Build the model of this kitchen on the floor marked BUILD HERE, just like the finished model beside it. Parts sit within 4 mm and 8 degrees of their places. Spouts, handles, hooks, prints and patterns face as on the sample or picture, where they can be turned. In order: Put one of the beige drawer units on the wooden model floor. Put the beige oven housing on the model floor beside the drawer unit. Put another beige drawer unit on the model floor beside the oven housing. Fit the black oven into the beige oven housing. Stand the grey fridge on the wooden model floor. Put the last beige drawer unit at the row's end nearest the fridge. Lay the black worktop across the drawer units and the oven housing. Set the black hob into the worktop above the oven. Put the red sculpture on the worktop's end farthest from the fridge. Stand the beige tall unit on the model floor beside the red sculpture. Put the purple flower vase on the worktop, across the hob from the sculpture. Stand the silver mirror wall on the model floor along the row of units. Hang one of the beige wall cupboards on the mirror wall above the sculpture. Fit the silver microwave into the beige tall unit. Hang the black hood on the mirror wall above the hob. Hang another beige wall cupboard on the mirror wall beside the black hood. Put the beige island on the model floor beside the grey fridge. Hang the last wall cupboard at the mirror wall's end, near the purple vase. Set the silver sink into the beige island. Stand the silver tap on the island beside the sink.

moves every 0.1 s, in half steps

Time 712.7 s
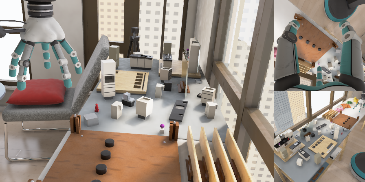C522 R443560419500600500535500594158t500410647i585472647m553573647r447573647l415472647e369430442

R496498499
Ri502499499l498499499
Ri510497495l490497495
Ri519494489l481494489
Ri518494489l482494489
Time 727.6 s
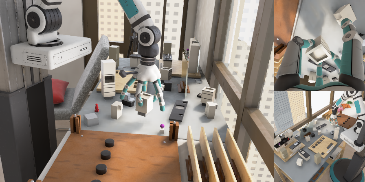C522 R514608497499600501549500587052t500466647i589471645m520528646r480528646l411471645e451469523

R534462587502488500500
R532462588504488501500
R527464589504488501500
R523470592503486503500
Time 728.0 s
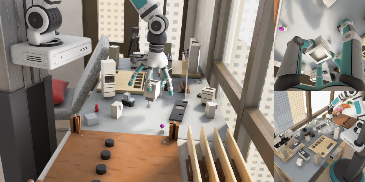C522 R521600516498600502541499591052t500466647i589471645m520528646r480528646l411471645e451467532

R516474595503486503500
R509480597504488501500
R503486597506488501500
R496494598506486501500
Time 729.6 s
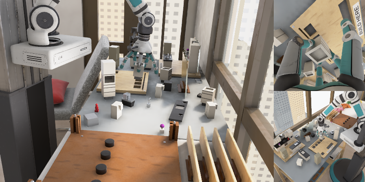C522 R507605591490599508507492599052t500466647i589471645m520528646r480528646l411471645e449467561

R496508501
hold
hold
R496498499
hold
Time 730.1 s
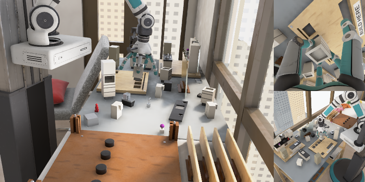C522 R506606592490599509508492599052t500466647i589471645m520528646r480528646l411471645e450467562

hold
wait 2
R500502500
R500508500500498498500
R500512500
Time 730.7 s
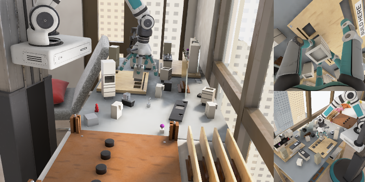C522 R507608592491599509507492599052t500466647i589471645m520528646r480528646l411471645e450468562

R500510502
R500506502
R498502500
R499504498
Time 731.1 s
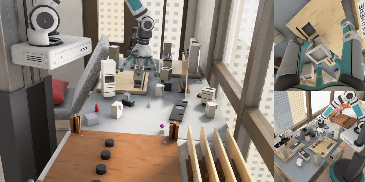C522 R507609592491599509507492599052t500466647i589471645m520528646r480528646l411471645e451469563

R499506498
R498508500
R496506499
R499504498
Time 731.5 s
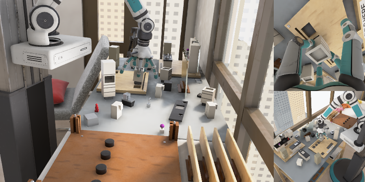C522 R507611592491599509507492599052t500466647i589471645m520528646r480528646l411471645e453470563

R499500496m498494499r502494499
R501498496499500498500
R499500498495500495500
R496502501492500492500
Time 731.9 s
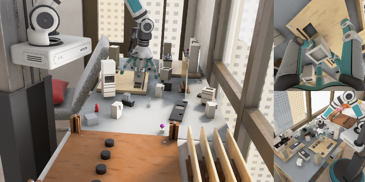C522 R507612592493600506506494600052t500466647i589471645m520528647r480528647l411471645e453470564

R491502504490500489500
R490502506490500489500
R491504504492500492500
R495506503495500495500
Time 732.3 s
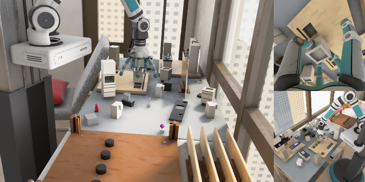C522 R506613593500600500506500600052t500466647i589471645m520528647r480528647l411471645e451469566

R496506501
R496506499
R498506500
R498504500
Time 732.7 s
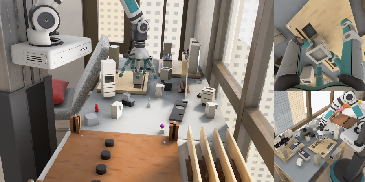C522 R506615593500600500506500600052t500466647i589471645m520528647r480528647l411471645e451470567

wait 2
Rt500506498m498495498r502495498
R499498498t500502499m499498499r501498499
R499500498t500499500m500501500r500501500
Rm501501500r499501500
Rm501501500r499501500
Rt500499500m501501500r499501500
Rt500497500m502503500r498503500
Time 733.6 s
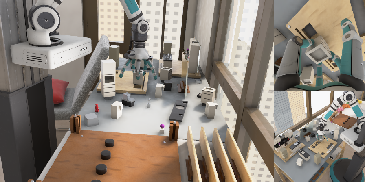C522 R506615593500600500506500600056t500464647i589471645m521529647r479529647l411471645e452470567

Rt500493500i508497496m504505500r496505500l492497496
Rt500493500i513496492m504505500r496505500l484495491
Rt500496500i513496492l484495491
Ri513496491l485495490
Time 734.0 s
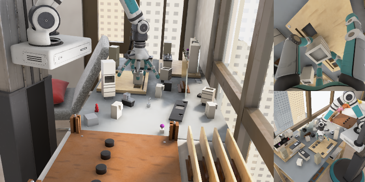C522 R506616593500600500506500600069t500457647i600467639m524534647r475534647l396466637e452470567

Ri513496491l490497492
hold
Ri506498495
Ri503499497l496499496
hold
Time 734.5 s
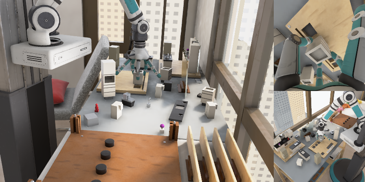C522 R506616593500600500506500600069t500457647i612464630m525535647r475535647l390465632e452470567

hold
R496488499l498499498
R496474499
R498454500
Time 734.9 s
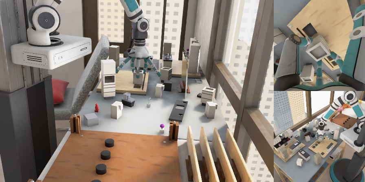C522 R506612593500600500506500600069t500457647i612463629m525535647r475535647l391465632e450469566

R498440501t500499500m501501500r499501500l496499496
R497432512500498500500t500498500m502502500r498502500
R495434528500496500500
R497452553500492500500l498499497
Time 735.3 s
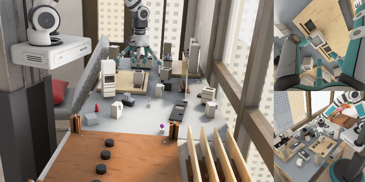C522 R506598597501600500504500600073t500455647i612463629m526536647r474536647l390465632e442464564

R498472574500490500500
R497486588500486502500
R495490594500484500500l498499498
R494494598502484500500l496498496
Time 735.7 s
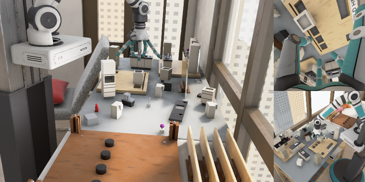C522 R506595617500600499494501600074t500455647i612463629m527537647r473537647l392465634e442466571

R496494600502484500500
R497494602502484500500l497499498
R495494602502486500500l497499498
R495494602502486500500l496499496
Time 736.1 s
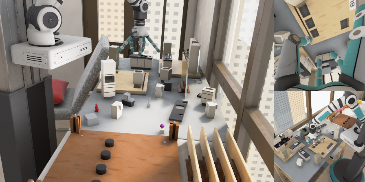C522 R505595640500600499482501598074t500455647i612463629m527537647r473537647l389464631e444472582

R495494602500484498500l497499497
R495494602500484498500
R495494602502484500500
R496494600502484500500
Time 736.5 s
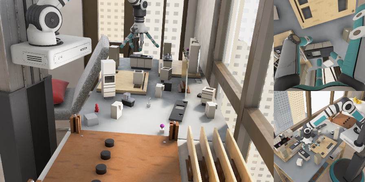C522 R505594663500600499470501596074t500455647i612463629m527537647r473537647l389464631e446481593

R498496600502486500500
R495498602502492499500
R496504600502496499500
R495510594
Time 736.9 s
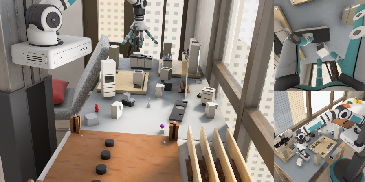C522 R505594685500600500465500594074t500455647i612463629m527537647r473537647l389464631e448494605

R497518588
R498530574
R498542557
R498538534
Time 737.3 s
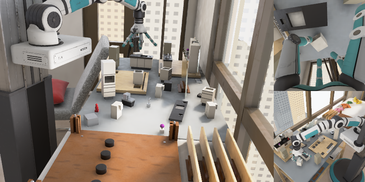C522 R505602700500600499465501594074t500455647i612463629m527537647r473537647l389464631e450515615

R497528512
R499514498
hold
hold
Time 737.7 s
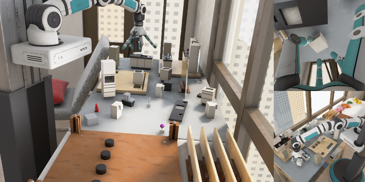C522 R505605701500600500465500594074t500455647i612463629m527537647r473537647l389464631e450520616

R499498498
hold
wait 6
R499498496
R499498494
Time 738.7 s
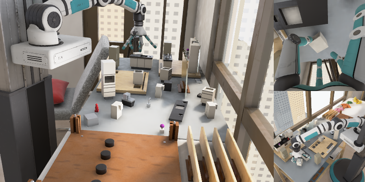C522 R505605701500600500465500594074t500455647i612463629m527537647r473537647l389464631e450520616

hold
hold
R497504497
R497512497
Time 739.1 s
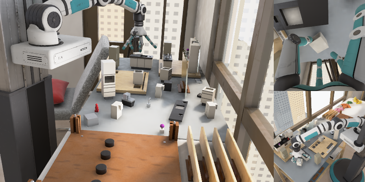C522 R505605700500600500465500594074t500455647i612463629m527537647r473537647l389464631e450519616

R499522498
R501528496t500503500m499498500r501498500l498500498
R499524496t500505500m497496500r503496500
R499516496t500504499i499500501m498497499r502497499l499500499
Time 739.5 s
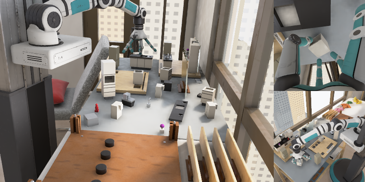C522 R505611700500600500465500594070t500458647i612463629m526535647r474535647l389464631e451522617

R497506497t500502500i501500500m499499500r501499500l498499498
Rt500501500m499499500r501499500
Rt500504499i499501501m498497499r502497499l498499498
Rt500501500i499500500m499499500r501499500l498499498
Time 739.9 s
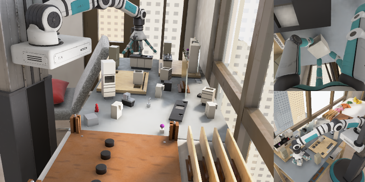C522 R505612700500600500465500594065t500460647i612464630m524533647r476533647l389464631e451523617

Rt500504500m498497500r502497500
R499498496t500504501m498497501r502497501
Rr503497500
Rt500505500m497496500r503496500
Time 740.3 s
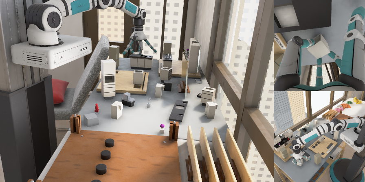C522 R505612700500600500465500594057t500465647i609465633m522530647r478530647l388463630e451523617

Rm496495500r503496500
Rt500503499i504499496m499498499r501498499
Rt500506497i503499498m497496498r502496498l500501500
Rt500509496i499500501m496494497r504494497l504502504
Ri496501504l507503506
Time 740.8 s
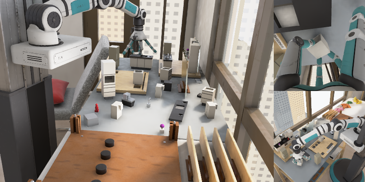C522 R505612700500600500465500594053t500467646i610464632m520529647r479529646l390464632e451523617

R499496498i494502505l508502506
R499488498i494502505l507502505
R497478497i494502505l506502504
R497474497i495502504l506502504
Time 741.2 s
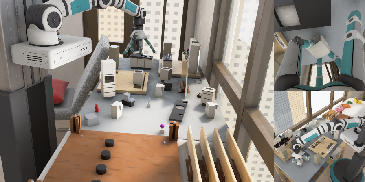C522 R505610700500600500465500594053t500467646i603466638m520529647r480529646l398467638e451522617

R497476497r503494498l507502504
R499484496l507502504
hold
Rm497493498l505502503
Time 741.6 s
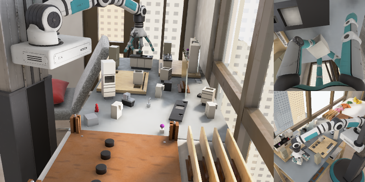C522 R505607700500600500465500594053t500467646i600468640m520529647r480529646l406469643e450520616

R497498497
hold
R497496497
R499486498
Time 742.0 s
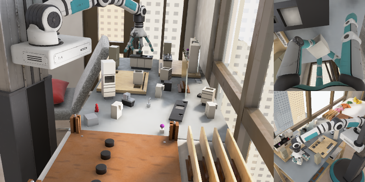C522 R505607700500600500465500594053t500467646i600468640m520529647r480529646l409471645e450520616

R499472498
R499448496
R499430489500504500500
R498420467498518500500
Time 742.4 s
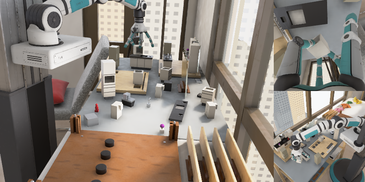C522 R505597700500600500466500594053t500467646i600468640m520529647r480529646l409471645e450515615

R498422442498534500500
R499436421499546498500
R500456409497554497500
R501470405497556497500
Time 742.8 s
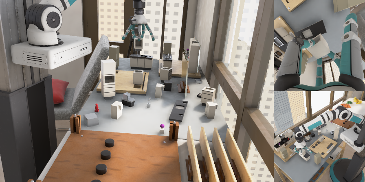C522 R505584684502600499498501600053t500467646i600468640m520529647r480529646l409471645e447493605

R500476407499556496500
R500480407499556496500
R501480405497556497500
R501484405497556495500t500508498m498493498r502493498l501500500
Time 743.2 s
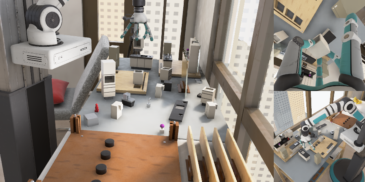C522 R506580664504600497539502592053t500467646i600468640m520529647r480529646l409471645e443478593

R500488407499556496500
R500492407499556496500
R500496407499556494500
R500502407499556494500
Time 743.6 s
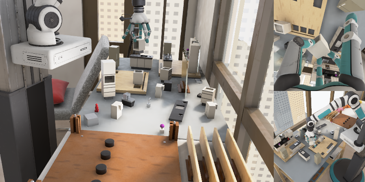C522 R506579644506600495574499567053t500466647i600468640m521528647r479528646l410471645e439469582

R500506407499556494500
R500508407499556494500
R500510407501556494500
R500512407501556494500
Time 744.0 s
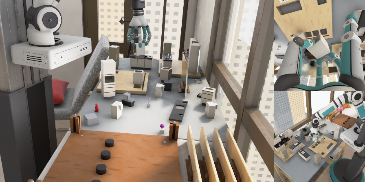C522 R506581624508599493595495530053t500466647i600468640m521528647r479528646l410471645e436463572

R499516411502552492500
R499522428501544494500
R499532446499532496500
R499542469499518498500
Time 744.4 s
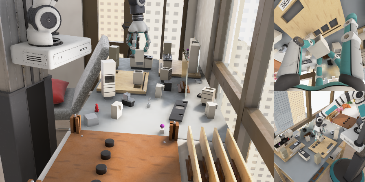C522 R506586608509599491600491498053t500466647i600468640m521528647r479528646l410471645e435461567

R499548487500508498500
R497550495
R497548497
R497540497
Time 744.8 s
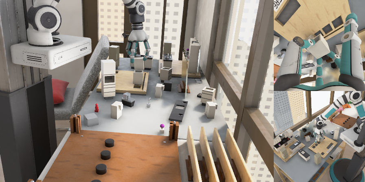C522 R506597607509599491599490494053t500466647i600468640m521528647r479528646l410471645e440464570

R498528500
R498512500
hold
hold
hold
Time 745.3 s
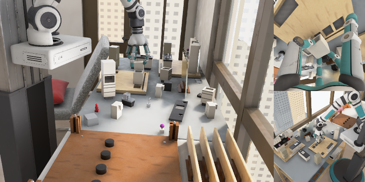C522 R507601607510599491599490494053t500466647i600468640m521528647r479528646l410471645e442466571

hold
R498498500
hold
hold
R498498500
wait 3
R498510500500500502500
R499522498
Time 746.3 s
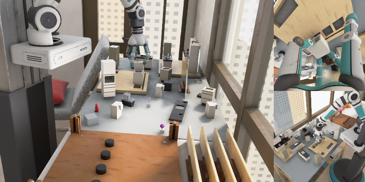C522 R506602607509599491599490494053t500466647i600468640m521528647r479528646l410471645e443466572

R499520496500502502500
R498512491
R498508493
R499506498
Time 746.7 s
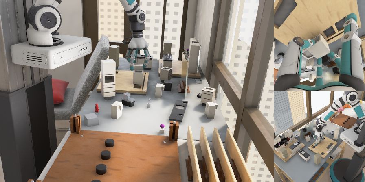C522 R506606606508599490599491493053t500466647i600468640m521528647r479528646l410471645e445468573

R498502501
R496500501
R496500501504500501500
R498500500505500503500
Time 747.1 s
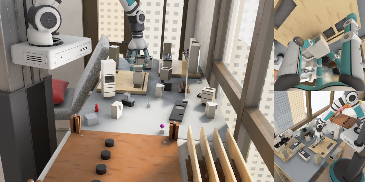C522 R506607606508599491599492493053t500466647i600468640m521528647r479528646l410471645e445468573

R501500494508500508500
R505502489510500511500t500509497r501494499l501500500
R507504489510500509500
R506504491508500508500
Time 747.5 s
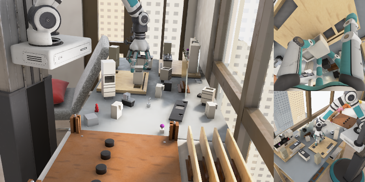C522 R507608605501600498600499493053t500466647i600468640m521528647r479528647l411471645e448469571

R501506494505500505500
R499506496
R499506498
R498506500
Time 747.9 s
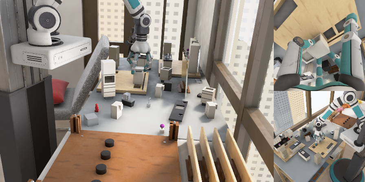C522 R508609605499600500600501493053t500466647i600468640m521528647r479528647l411471645e450470571

R498504500
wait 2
Rt500507497m499495498r502496498
Rt500502499m500498499r501499499
R496500499t500499500m500501500r499500500
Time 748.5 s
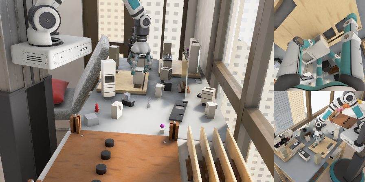C522 R508610605499600500600501493054t500466647i600468640m521528646r479529646l411471645e450471571

Rm500501500r499500500
Rt500499500m501501500r499501500
Rt500499500m501501500r499501500
Rt500497500i501500499m503502500r498503500l498500499
Rt500493500i505498496m504505500r496505500l491497495
R499498498i509497493m504505500r496505500l487496493
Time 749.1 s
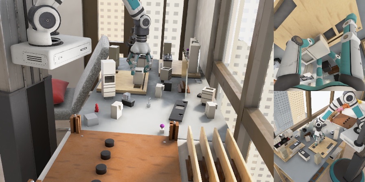C522 R508611605499600500600501493061t500462647i599468641m523531647r477531647l409471644e450471571

Ri509497493m502503500r498503500l483494489
Ri506498495l486495490
Ri504499496l489496491
Ri506498494l494498495
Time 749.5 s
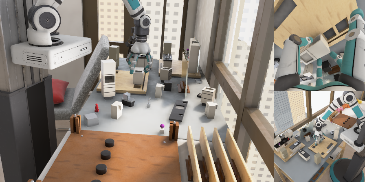C522 R508611605499600500600501493069t500457647i607465635m525534647r475534647l392465633e450471571

Rl496499497
hold
Rl498500499
Rl499500499
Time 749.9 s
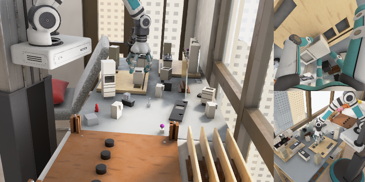C522 R508611605499600500600501493069t500457647i612464629m525534647r475534647l388463630e450471571

Ri501500500
hold
R498496500
R498486500l498499498
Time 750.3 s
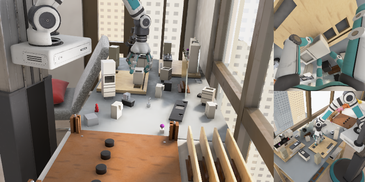C522 R508610605499600500600501493069t500457647i613463629m525534647r475534647l391465633e450471571

R501474496l498499498
R512456486500494498500
R529440476499486496500t500499499m500501500r500501500l496499496
R547434460497480495500t500497499m501502500r499502500
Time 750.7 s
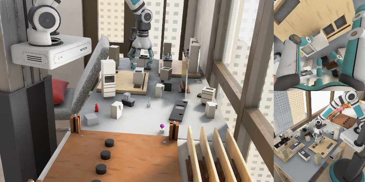C522 R511602602500600500600500498069t500457647i613464629m525534647r475534647l392465633e447467568

R562434449497474495500
R567434444495472495500t500498500m501502500l498499498
R569436445495472495500r499501500
R569438445495470495500
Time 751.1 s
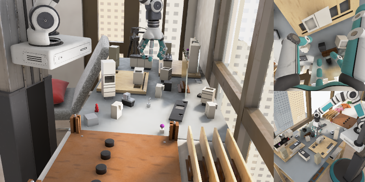C522 R526588591504600497598496518074t500454646i613464629m526536647r474536647l392465633e446465561

R570442443494468492500l496499496
R573448440494468492500
R575456438493468494500
R580468435491468494500
